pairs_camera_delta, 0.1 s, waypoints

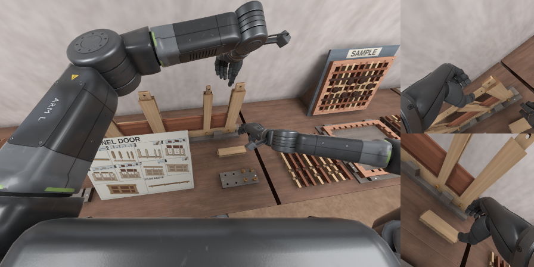R 211 26 644, -8 46 88, -29 -86 42, 55, tips 15 12 124, 21 82 125, 4 82 125, -12 83 122, -28 85 109. L 111 -208 512, -1 55 84, 7 84 -54, 26, tips 15 -26 125, 21 -67 125, 4 -67 126, -12 -68 121, -27 -70 109. Base. Head 0 55. Camera 673, 0 -57 -82

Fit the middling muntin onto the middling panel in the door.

R: position x=-25 y=+25 z=+26 rotation rx=-7.6 ry=+8.1 rz=+5.0 grip=+1 thumb thumb_x=+0 thumb_y=+0 thumb_z=+0 index index_x=+0 index_y=+0 index_z=+0 middle middle_x=+0 middle_y=+0 middle_z=+0 ring ring_x=+0 ring_y=+0 ring_z=+0 little little_x=+0 little_y=+0 little_z=+0 | L: position x=-1 y=+0 z=+1 grip=+1 thumb thumb_x=+0 thumb_y=+0 thumb_z=+0 index index_x=+1 index_y=+0 index_z=+0 middle middle_x=+0 middle_y=+0 middle_z=+0 ring ring_x=+0 ring_y=+1 ring_z=+0 little little_x=+0 little_y=+0 little_z=+0 | base forward=+0 left=+0 turn_left=+0.0 | head pan=+0.1 tilt=-0.5
